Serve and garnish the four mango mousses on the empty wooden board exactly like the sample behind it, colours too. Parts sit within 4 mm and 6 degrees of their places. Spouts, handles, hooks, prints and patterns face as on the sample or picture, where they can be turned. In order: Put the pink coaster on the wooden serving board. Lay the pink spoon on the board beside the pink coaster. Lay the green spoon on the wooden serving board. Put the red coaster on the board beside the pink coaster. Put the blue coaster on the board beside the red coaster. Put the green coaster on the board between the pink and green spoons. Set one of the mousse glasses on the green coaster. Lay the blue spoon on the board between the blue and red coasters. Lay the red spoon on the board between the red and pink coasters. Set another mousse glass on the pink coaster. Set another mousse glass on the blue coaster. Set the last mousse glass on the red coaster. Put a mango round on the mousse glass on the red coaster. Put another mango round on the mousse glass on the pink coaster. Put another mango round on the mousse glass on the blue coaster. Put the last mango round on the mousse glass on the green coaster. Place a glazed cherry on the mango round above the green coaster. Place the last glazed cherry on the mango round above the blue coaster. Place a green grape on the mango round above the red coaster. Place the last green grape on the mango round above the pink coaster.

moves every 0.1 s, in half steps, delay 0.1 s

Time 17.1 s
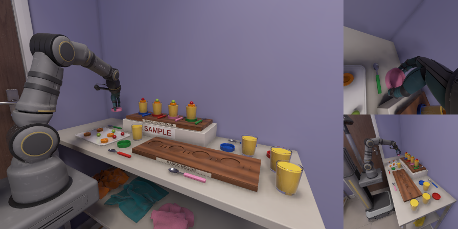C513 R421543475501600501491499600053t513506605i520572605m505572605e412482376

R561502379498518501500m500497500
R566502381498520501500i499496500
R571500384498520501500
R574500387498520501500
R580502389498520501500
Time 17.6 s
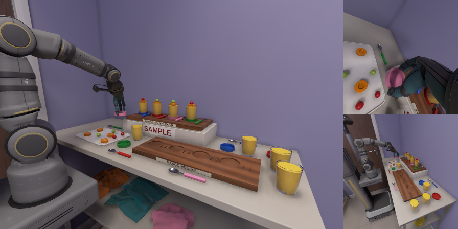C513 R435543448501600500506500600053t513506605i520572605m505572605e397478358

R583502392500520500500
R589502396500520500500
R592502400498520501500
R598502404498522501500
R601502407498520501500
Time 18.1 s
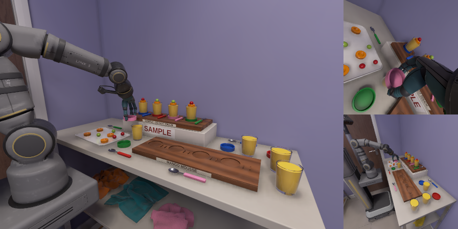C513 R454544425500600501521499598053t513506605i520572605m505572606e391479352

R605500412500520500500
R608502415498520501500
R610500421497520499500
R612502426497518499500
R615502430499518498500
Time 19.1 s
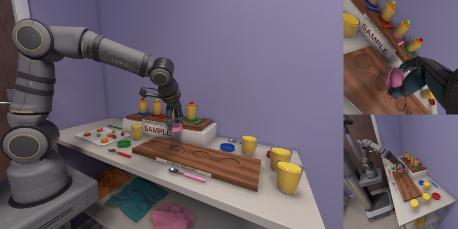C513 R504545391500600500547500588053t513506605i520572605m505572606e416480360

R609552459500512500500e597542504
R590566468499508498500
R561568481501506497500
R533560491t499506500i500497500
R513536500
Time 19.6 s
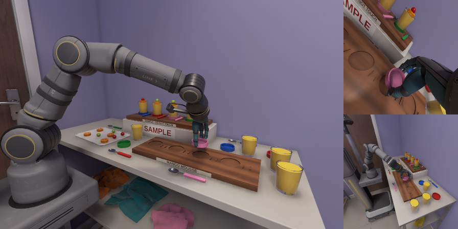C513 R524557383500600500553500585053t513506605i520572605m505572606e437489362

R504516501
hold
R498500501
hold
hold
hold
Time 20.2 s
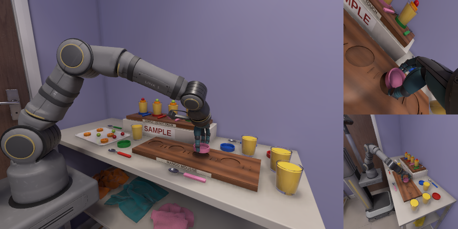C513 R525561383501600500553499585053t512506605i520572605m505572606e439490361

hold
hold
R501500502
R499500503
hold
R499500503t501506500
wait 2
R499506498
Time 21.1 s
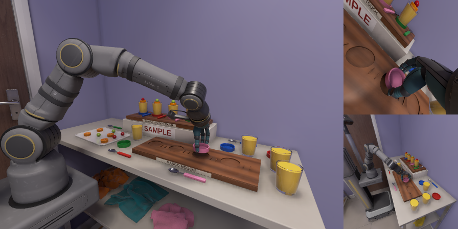C513 R525561383501600500553499585053t513506605i520572605m505572606e439490362

R497514497498500501500
R497522497
R497524499
R500520500
R500516500
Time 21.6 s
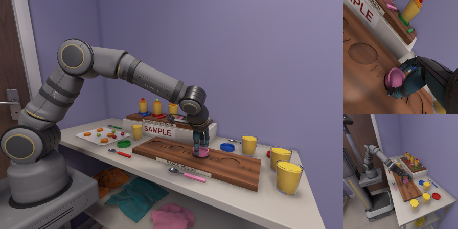C513 R524565382500600500553500585053t513506605i520572605m505572606e439490361

hold
hold
hold
R501502502501500502500t500503500i500498500m500499500
Rt499500500i499500500m500500501
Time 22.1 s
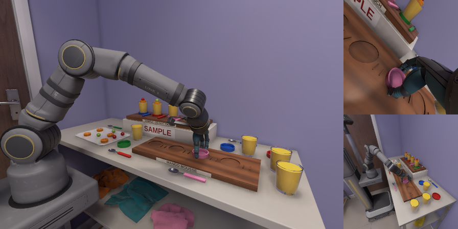C513 R524566382500600500553500585053t513506605i520572605m505572605e440491361

Rt500499500i500501500m500501500
Rt500499500i500502500m500502500
R500500500t500498500i500503500m500503500
R500496500t500497500i500504500m500504500
R497480492t500493500i500508500m500511500
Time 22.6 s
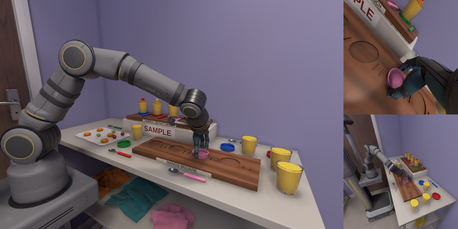C513 R524566382500600500553500585057t513504605i520574605m505573605e440491361

R495464480500502500500t500494500
R485452452500506500500m500506500
R478454425500512500500i500501500m500501500
R470464403500518500500
R468476392500522500500
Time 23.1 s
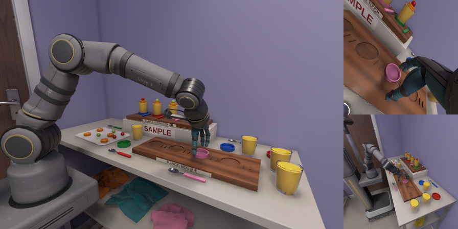C513 R521558373500600500557500582072t513497605i520581605m505582605e436488359

R466490387500524500500
R466502387501524502500
R470522396499520503500
R473538412498516501500
R481544441498510501500
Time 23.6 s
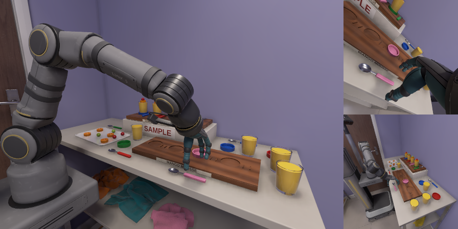C513 R514558348500600500570500571071t513497604i520581605m505582605e430484354

R489540470
R499526490
hold
hold
hold
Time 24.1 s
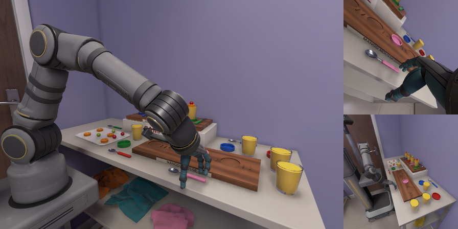C513 R512565342499600500573500569071t513497605i520581605m505582605e431485352

hold
Rt504503501i500502499
Rt527518500i501511497m500508500
Rt546541489i501523490m500520498
Rt545562473i502531483m499537488
Rt518571461i502528480m499537482
Rt491558464m499526483
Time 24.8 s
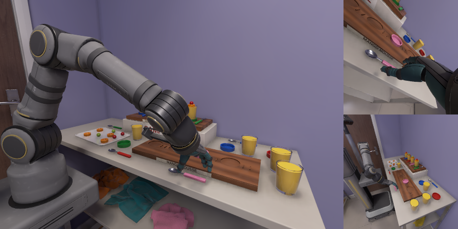C513 R512565342499600500573500569054t563541591i522607594m505609601e431485352

Rt481534479i500509491m499512490
Rt488512494i500502498m499503498
Rt494499504i501495505m500484511
Rt494491511i502484514m500436516
Rt487486514i502479516m501410486
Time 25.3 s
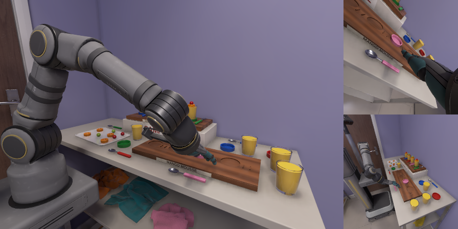C513 R512565342499600500573500569021t550584566i523617585m504619595e431485352

Rt479484512i501483512m501425457
Rt481490507
Rt486494501m500493474
Rt492494501i500497502
Rt496494497i500495502m500500495
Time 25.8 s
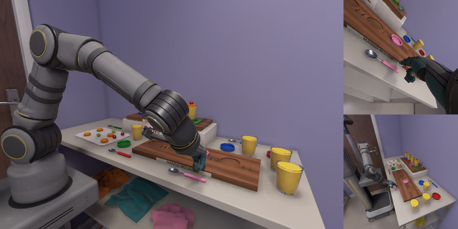C513 R512565342499600500573500569000t528576582i524597600m504533559e431485352

R500504500t500491500m500501495
R500508500499498498500t499497499m500501496
R502516499t499497500
R503524501
R501530502
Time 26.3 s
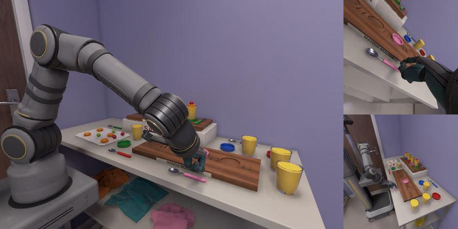C513 R512566342500600500572500569000t527567579i524592602m504534554e431486352

R501532502t500499500
R501526502
R501516502
hold
hold
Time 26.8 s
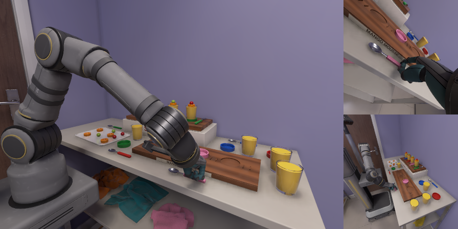C513 R513572342500600500572500570000t527565579i524592602m504534554e434487351

hold
R498498494
R494498489503502501500
R488498479
R484498474
R485500476
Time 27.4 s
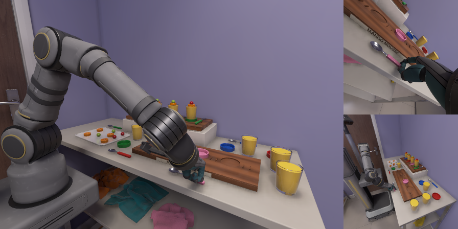C513 R511572340500600501573499569000t527565579i524592602m504534554e434487350

R490500482
R495496491
R497490497
R498480501
R501472502
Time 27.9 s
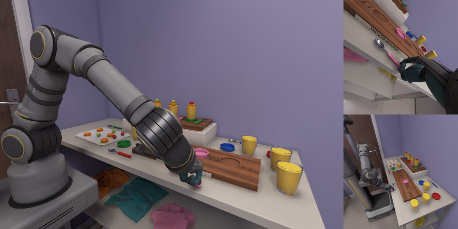C513 R509571337500600501572499569000t527565579i524592602m504534554e433487349

R501466502
R501466502
R500476500
hold
hold
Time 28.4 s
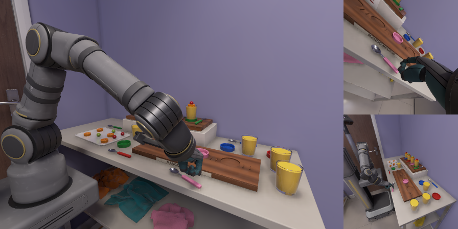C513 R509565337500600501572499569000t527565579i524592602m504534554e430485350

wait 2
Rt500495507i499500501m500499504
Rt498477520i498499501m500499518
Rt492446527i497497502m500522545
Rt489436520i497497502m501550547
Rt488448508
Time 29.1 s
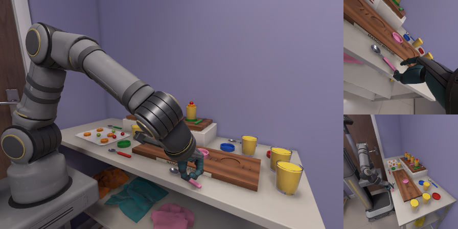C513 R509565337500600501572499569016t524536603i522591603m504538584e430485350

Rt491466498m501536511
Rt495483496m501519500
Ri499499500
R501498502t499500500i499496501m500500499
R503498509497498499500t500509501i500491501m500491500
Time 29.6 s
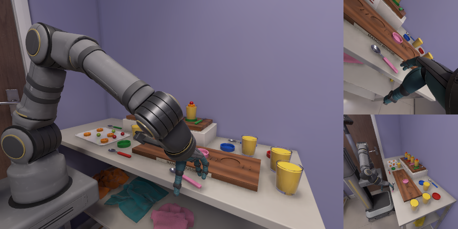C513 R509565337500600501572499569080t513491603i520589604m506588605e430485350

R505498520t500515501i500486501m500488500
R511500538497496499500i500487500m500488500
R515500554498494501500t500510500i500488500m500488500
R516504556498492501500t500510500i500488500m500488500
R513506544t500513500i500488500m500488500
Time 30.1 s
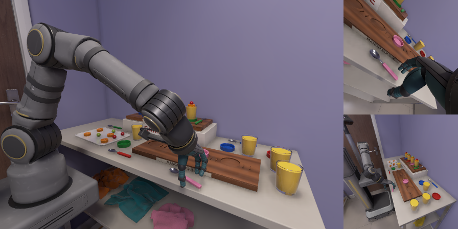C513 R511564343500600499570500571052t513506605i520571605m505571605e430485352

R507508525t500512500i500490500m500490500
R504504511t500505499i500498499m500497499
Rt500499500i500499500m500499500
Rt500502500i500498500m500498500
Rt500510498i499494499m500494499
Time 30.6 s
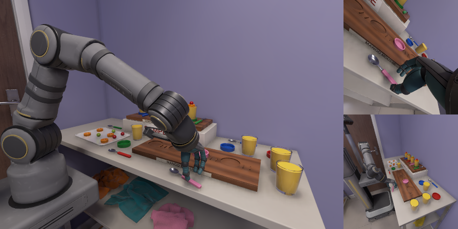C513 R512565348500600499569501572032t513516605i520562605m505562605e431485353

Rt500501500i500500501m500500501
Rt500503499i500499500m500499500
Rt500497501m500501501
Ri500499500
Rt500499500i500499500m500499500
R501502502502504499500t500502500m500498500
R501506502502508499500t500501500m500499500
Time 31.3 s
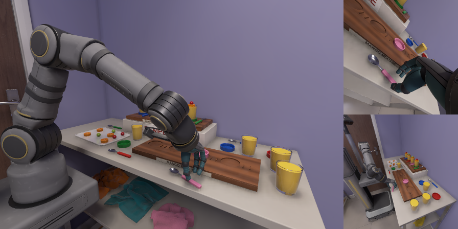C513 R512565348500600499569500572026t513520604i520559605m505559605e431485353

R501512502503512501500t500503500i500499500m500498500
R500518500501512502500t500507499i500496500m500496499
R500522500500510500500t500501500i500499500m500499500
R498522501t500499500m500501500
R501518502
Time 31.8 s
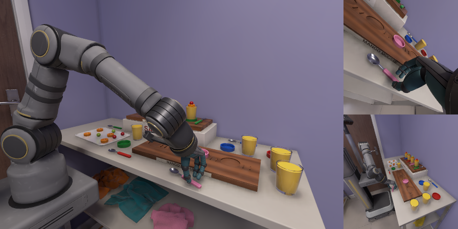C513 R512569348500600500575500566019t513524604i520556605m505555605e431485353

R501514502
R501510502
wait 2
Ri500499500m500499500
R501504502501500502500t500504500i500495500m500495500
hold
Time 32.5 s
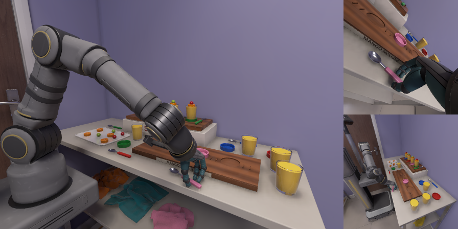C513 R512571348500600500575500566022t513522604i520557605m505557605e432485353

Ri500495500m500495500
Rt500504500i500495500m500495500
Rt500504500i500495500
R501502502t500504500
R501496502t500501500i500499500
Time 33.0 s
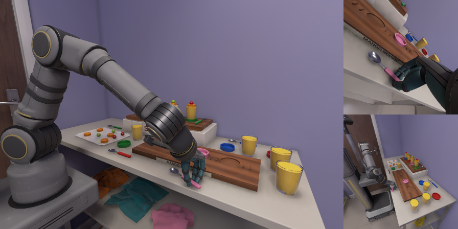C513 R512571348500600501575500566011t513526605i520550606m505550605e432486353

R503476503t500505499i500497499m500497499
R507452508498504501500t501509497i499495498m500495498
R514438516498526501500t501512496i499494497m499494497
R522438526500550500500t501511497i499495498m499495498
R530456536500568500500t501511497i499494498m499495498
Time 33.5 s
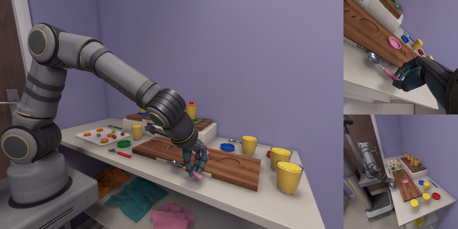C513 R514563349499600500581501559007t513528604i520548605m505548605e429484354

R535472539500578500500
R535488539500582500500
R535496539500584500500
R536500540499582498500
R538502542499582498500t500509497i499495498
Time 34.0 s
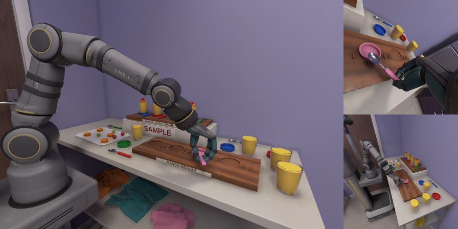C513 R521559357498600500600502503007t513528604i520548605m505548605e423482361

R538506542499580498500
R537508540499576498500e535546604
R532514535497558499500t501509497
R523516528497536499500
R512514515499518498500t501511497i499495499
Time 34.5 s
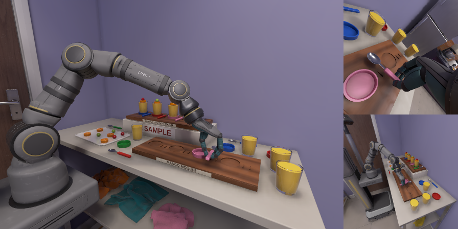C513 R529561366499600500587501451007t512528604i520548605m505548605e430489380

Rm500495498
R503502501
hold
Rt501509497
Rt501508497i499496498m500496498
Rt501507498
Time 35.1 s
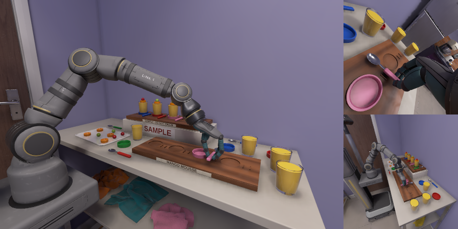C513 R530562367500600500584500446007t513528604i520548605m505548605e432492384

Rt501507498m500497499
Rt501509498m500496499
R500500500t501511497i499495499m500495498
R502504499
R502510499501498502500
